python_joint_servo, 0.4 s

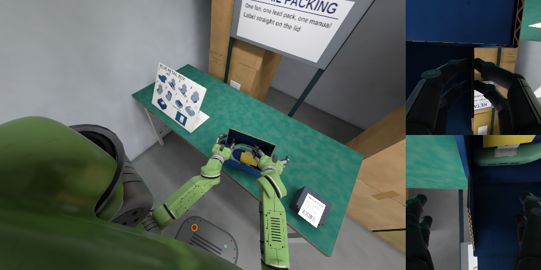R joints -21 -34 39 102 -6 -62 -47, 539 -104 157, 85 0 -53, 1 100 1, 126, tips 18 -74 147, 18 74 147, -18 74 147, -18 -74 147. L joints -22 -30 28 93 -50 -32 -21, 556 111 127, 97 3 -24, -3 100 -1, 0, tips 19 5 145, 18 -7 145, -18 -6 146, -18 6 145. Torso joints 751. Base. Camera 96 33 787, 52 26 -81, 44 -90 0
right.servo_j([-0.368, -0.585, 0.686, 1.774, -0.102, -1.088, -0.814])
right.gripper.move(0.126)
right.move_thumb(0.018, -0.074, 0.147)
right.move_index(0.018, 0.074, 0.147)
right.move_middle(-0.018, 0.074, 0.147)
right.move_ring(-0.018, -0.074, 0.147)
left.servo_j([-0.383, -0.523, 0.480, 1.620, -0.869, -0.552, -0.359])
left.gripper.move(0.000)
left.move_thumb(0.019, 0.005, 0.145)
left.move_index(0.018, -0.007, 0.145)
left.move_middle(-0.018, -0.006, 0.146)
left.move_ring(-0.018, 0.006, 0.145)
torso.move(0.751)
base.move(0.000, 0.000, 0.000)

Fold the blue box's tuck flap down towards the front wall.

right.servo_j([-0.446, -0.729, 0.741, 1.928, -0.107, -1.210, -0.728])
left.servo_j([-0.383, -0.520, 0.476, 1.620, -0.877, -0.549, -0.351])
left.move_thumb(0.019, -0.025, 0.125)
left.move_index(0.018, 0.035, 0.111)
left.move_middle(-0.018, 0.037, 0.109)
left.move_ring(-0.018, -0.036, 0.111)
